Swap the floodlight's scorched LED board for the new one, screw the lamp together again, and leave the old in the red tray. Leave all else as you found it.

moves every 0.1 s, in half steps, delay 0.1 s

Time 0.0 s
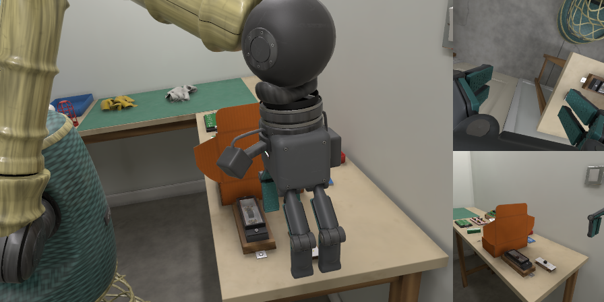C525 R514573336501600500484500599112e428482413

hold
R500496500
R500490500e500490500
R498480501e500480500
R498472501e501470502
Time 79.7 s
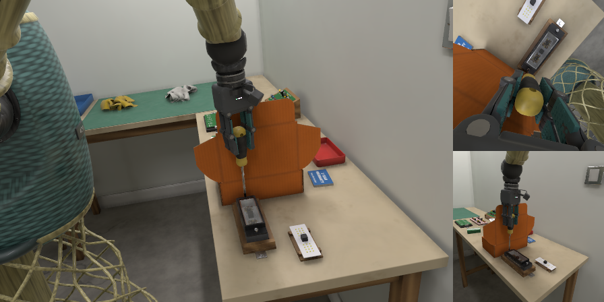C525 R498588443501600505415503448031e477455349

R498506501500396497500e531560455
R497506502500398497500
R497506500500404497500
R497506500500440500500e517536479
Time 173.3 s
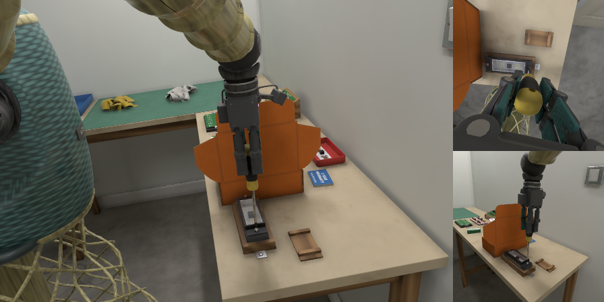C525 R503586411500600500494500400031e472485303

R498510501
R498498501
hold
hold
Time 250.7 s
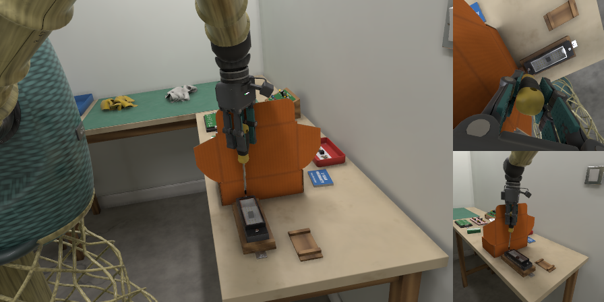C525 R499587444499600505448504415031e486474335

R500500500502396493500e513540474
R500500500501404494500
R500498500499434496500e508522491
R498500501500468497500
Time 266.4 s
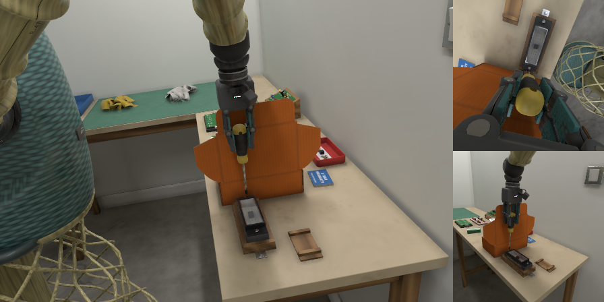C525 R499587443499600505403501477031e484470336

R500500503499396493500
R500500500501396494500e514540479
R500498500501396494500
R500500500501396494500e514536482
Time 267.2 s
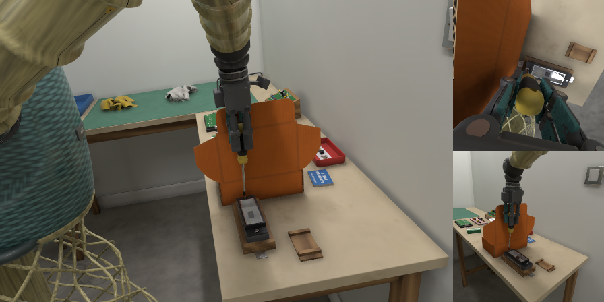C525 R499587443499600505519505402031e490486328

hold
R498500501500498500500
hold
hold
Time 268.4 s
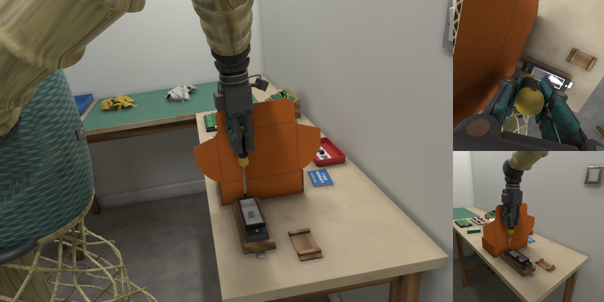C525 R499589443500600505521505402031e490487329

R498506497499568506500e495486507
R496506498499576506500
R496506498499578506500e493480508
R494506499499578506500
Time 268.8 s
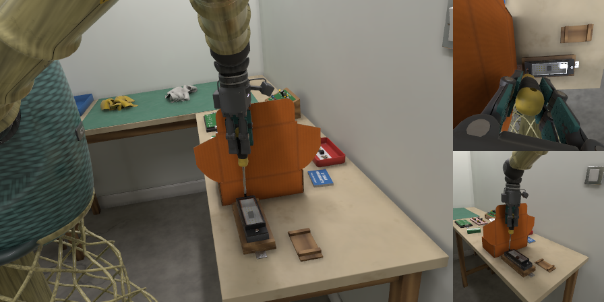C525 R499589443500600506470505405031e489484329

R494506499499578506500e494480512
R496506501499578506500
R496506501501578507500
R496506501501578507500e493478513
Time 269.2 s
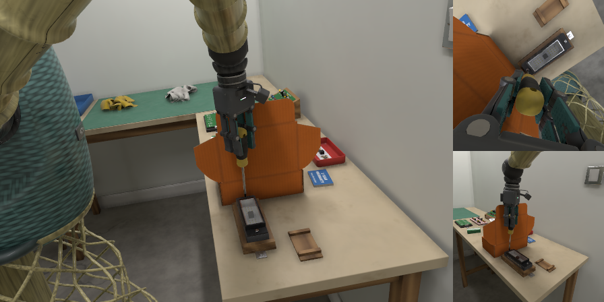C525 R498589442500600505422503437031e487478332

R494506502499578506500
R494506502499578506500e492476519
R496506501501578507500
R497506502501578507500
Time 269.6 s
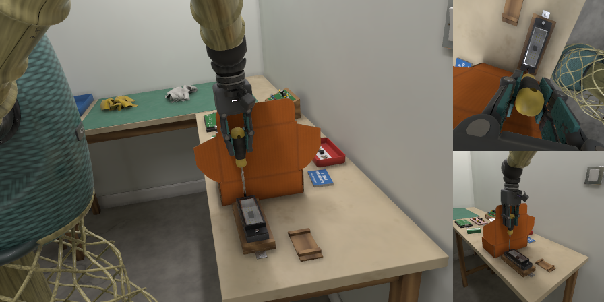C525 R498589442500600505400501491031e485472335

R497506502501576507500e493474523
R501500502500500500500
hold
hold
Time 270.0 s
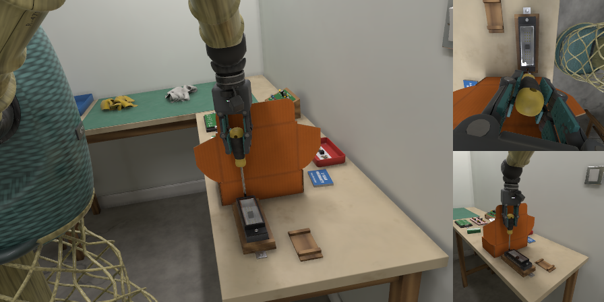C525 R498589443499600505401499513031e483468338

hold
hold
R498500501500504500500
R498502501498528501500
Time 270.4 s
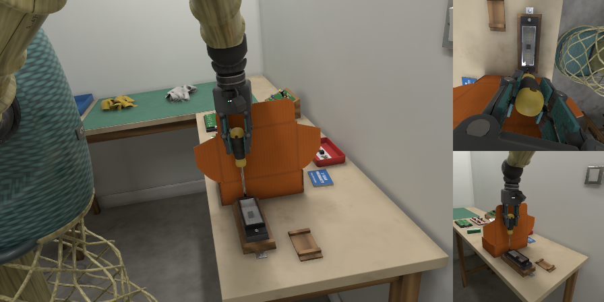C525 R498589443500600505401499513031e483468338

R497504502500548503500e492480522
R497504505498536501500
hold
R500506500501504502500
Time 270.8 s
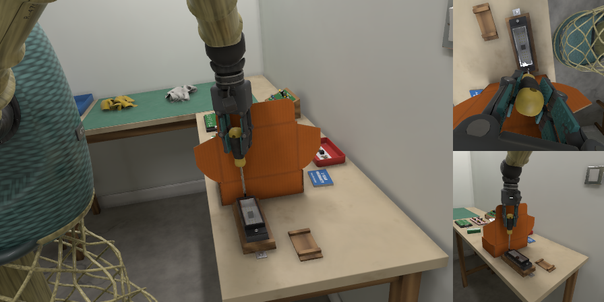C525 R497589443501600504407499536031e482464341

hold
R500506500501506502500
R498504501501526502500
R497504502500548503500e492484516
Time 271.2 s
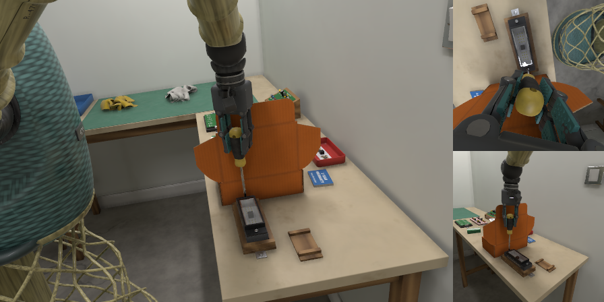C525 R497589443500600505408498540031e482464341

R495504504501556504500
R497504502501558504500
R498504504501560504500e490476526
R497504505501556504500
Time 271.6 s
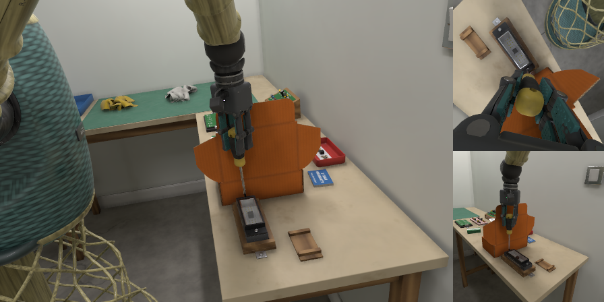C525 R497589443500600504431497573031e479459346

R498506504501536504500
hold
hold
R497498500503492500500
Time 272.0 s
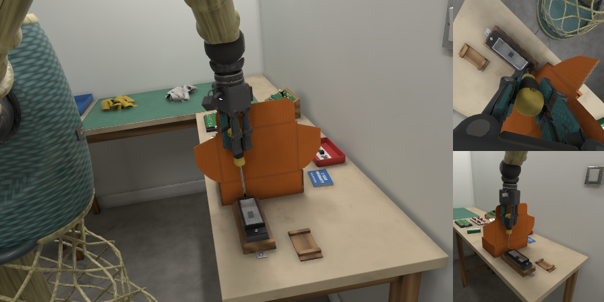C525 R497589444501600504447497585031e477455350

R497488500503482500500
R496462498501484502500e491504466
R488440494500492500500e476490460
R452438482500504500500
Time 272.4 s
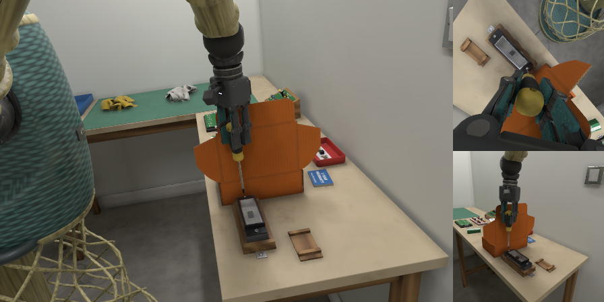C525 R496583443500600505439496579031e476456346

R413448474497514500500
R391454482493522501500e432440498
R386460498491524502500e436438522
R398468532494526502500e451440557
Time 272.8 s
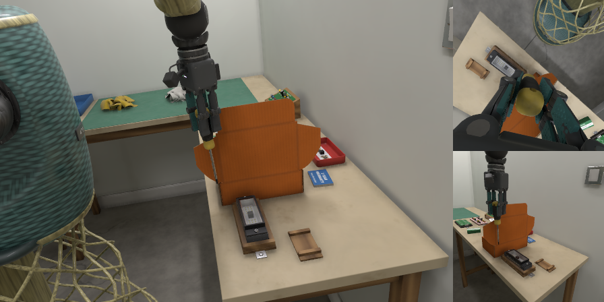C525 R477572439501600502449499586031e463446340

R413474567497526502500e467446590
R435482598498522501500e484460612
R463488614500520503500e499476621
R500486612501520502500e509492605
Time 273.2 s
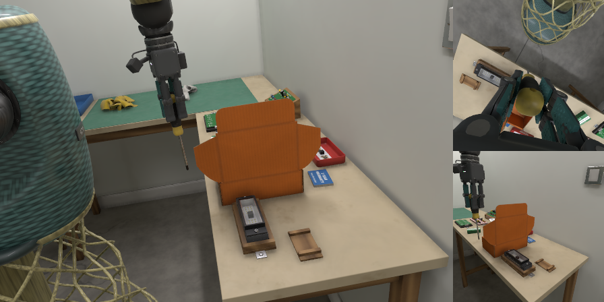C525 R460566458501600499467501594031e455432366

R536482597503518500500
R573478560503514500500
R601474525503508500500e535524495
R613474505501506502500e540530476
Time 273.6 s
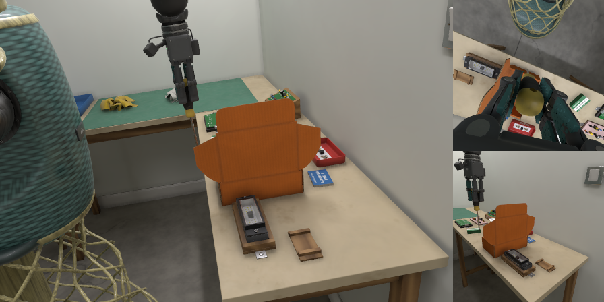C525 R471562472500600499477501597031e457433375

R612480500500506500500e538530483
R601494522499506506500e549540510
R585510550496506514500e564552542
R548538574493506521500e571564574
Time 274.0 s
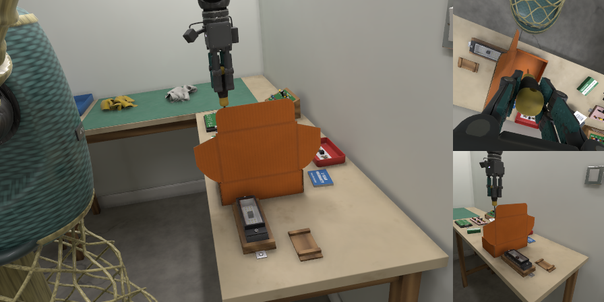C525 R493559475495600499481500598031e468441372

R512556590494504525500e570572588
R489562596497504528500e565578592
R482562596497504528500e561584590
R482564593497504528500e555590589
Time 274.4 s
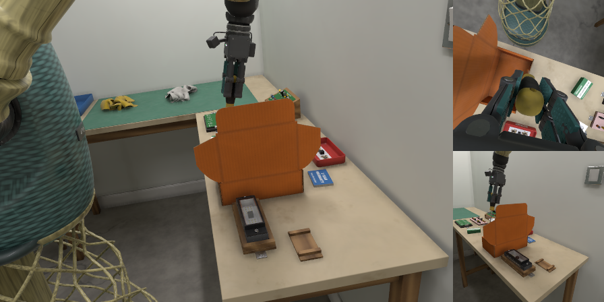C525 R496571495475597495484501599031e483457391

R485566591497506528500e549594584
R486574580499504524500e541594575
R487580561499502518500e534588562
R492574532500502510500e524566540
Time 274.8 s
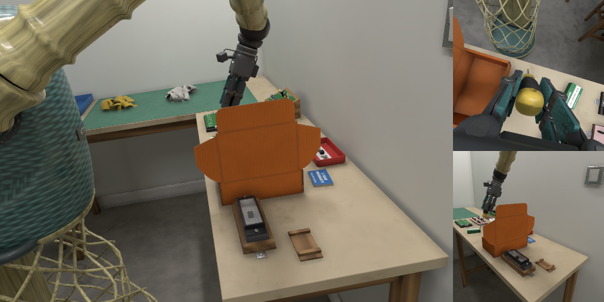C525 R493586513456590493487501599031e494477410

R497564510502502503506e515542519
R499552498e510528510
R500546497e509524508
R514540502499500493500e503516510
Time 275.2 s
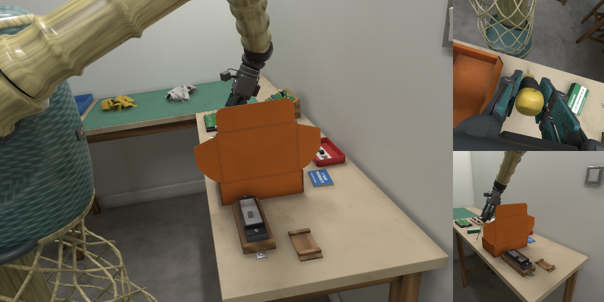C525 R492600516453588494488500599031e498489416

R525536503500500487500
R535534505502500483500
R542536505504500479500
R542540505504500476500
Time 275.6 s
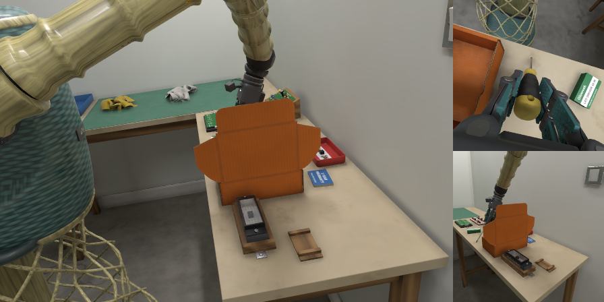C525 R498608517462592495488500599031e498491419

R539542505503500475500
R535544505503500475500e488494527
R531548504503500475500e488496527
R527552502501500476500e485496532
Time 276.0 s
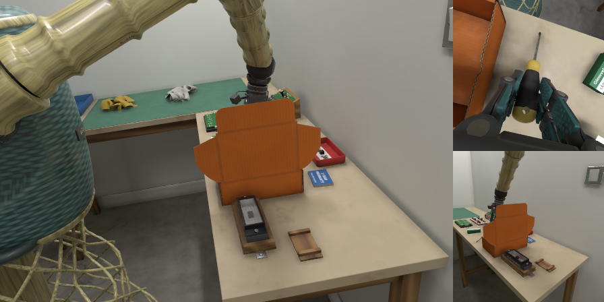C525 R507618518478598497488500599031e496491424

R522552503503500478500e483498536
R518554504504500479500e483498539
R512552503502500480500e481500541
R508542501502500483500e485502535
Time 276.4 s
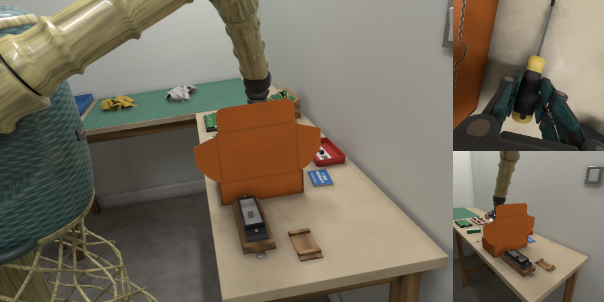C525 R512630518493600499488500599031e493491431

R506530501501500489500
R504514499
R500504500500500497519
hold
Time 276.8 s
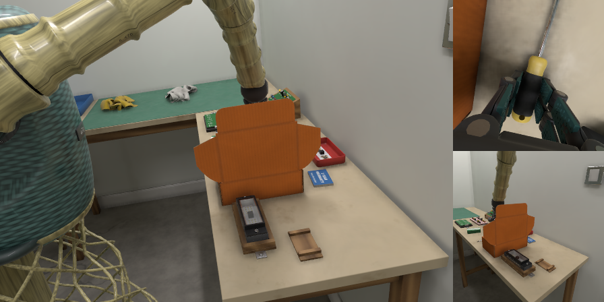C525 R513635518499600500488500599031e491492436

hold
hold
hold
hold
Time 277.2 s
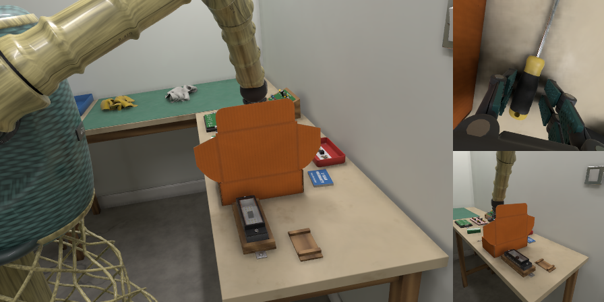C525 R513635519500600500488500599050e491492437

hold
R500490500500500500506
R500478500
R500456500
R498438501
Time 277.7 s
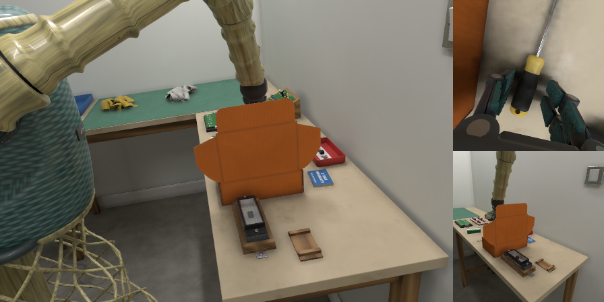C525 R513633519500600500488500599056e490490436

R497420500e487450474
R499406498e485446468
R502400499500500500500e484446467
R500404500e482450468
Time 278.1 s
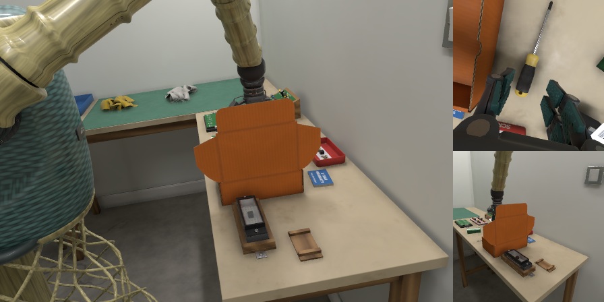C525 R513616519500600500488500599056e487479431

R498414501e485456474
R498430501e488466479
R500452500e490478485
R501472502e495490491
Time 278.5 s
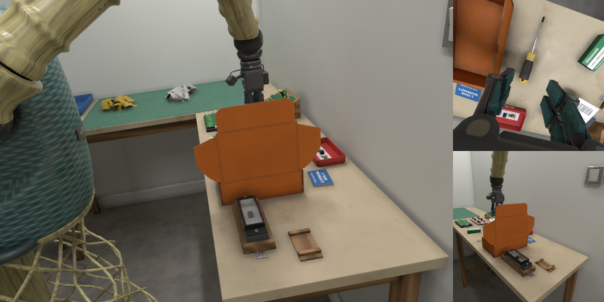C525 R512597519501600500488500599056e483469425

R501486502e499496496
R500496500
hold
hold
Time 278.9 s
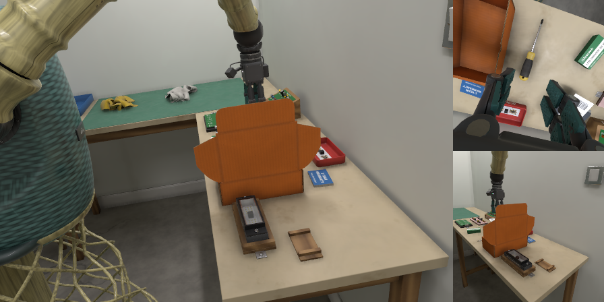C525 R513593519500600500488500599056e483468423

hold
hold
hold
hold
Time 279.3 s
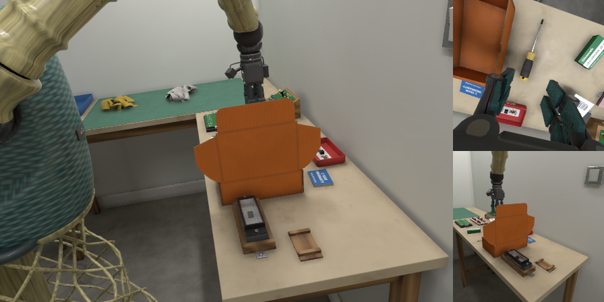C525 R513593519500600500488500599056e483468423

hold
hold
hold
hold
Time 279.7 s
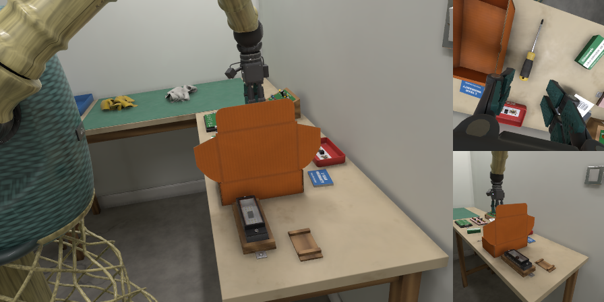C525 R513593519500600500488500599056e483468423

done
